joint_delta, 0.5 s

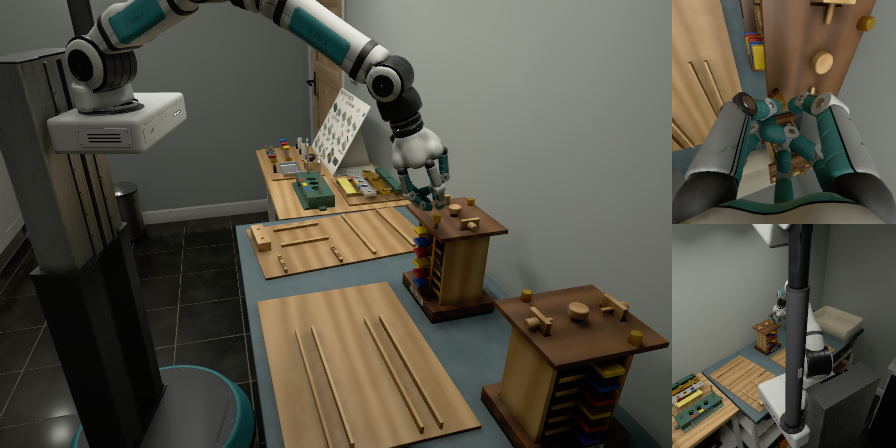R joints 20 55 66 11 38 10, 793 -240 276, 38 -2 -92, 73 -61 31, 21, tips 0 -18 147, 20 -6 147, -10 -14 116, -12 17 147, -17 -5 146. Torso joints 927. Base. Camera 620 -1114 647, -2 90 -44, 100 2 -1

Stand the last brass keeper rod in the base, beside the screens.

R539543429673590091500t500500500i500500500m500500500r500500500l500500500 B500500500
